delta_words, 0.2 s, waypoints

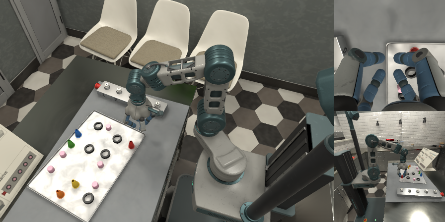R -71 885 601, 0 100 1, -95 1 -32, 32, tips 0 -26 158, 25 0 157, 0 25 157, -25 0 157. Base. Camera 993, 4 79 61, 100 -5 0

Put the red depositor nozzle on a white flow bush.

R left 26 down 4 near 49 cw 1 close 1t500500500i500500500m500499500r501500500 B500500500
